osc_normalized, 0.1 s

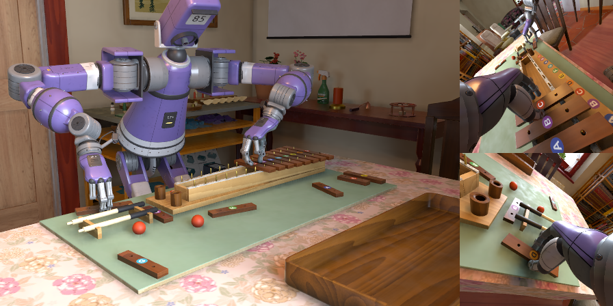R 451 -399 26, 0 0 -100, 100 -10 0, 24, tips 16 28 124, 23 67 125, 6 66 125, -10 40 59. L 475 82 91, 0 0 -100, -15 99 0, 31, tips 15 -24 124, 24 -69 125, 6 -70 125, -10 -43 56. Base. Camera 1626 -759 448, -82 53 -23, 54 84 0

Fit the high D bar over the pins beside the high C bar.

[0.000, 0.011, 0.061, 0.001, 0.001, 0.041, 0.82, 0.000, 0.000, 0.000, 0.000, 0.000, 0.000, 0.000, 0.000, 0.000, 0.000, 0.000, 0.000, 0.004, 0.000, 0.053, -0.002, -0.001, 0.027, 0.10, 0.000, 0.000, 0.000, 0.000, 0.000, 0.000, 0.000, 0.000, 0.000, 0.000, 0.000, 0.000, 0.000, 0.000, 0.000]
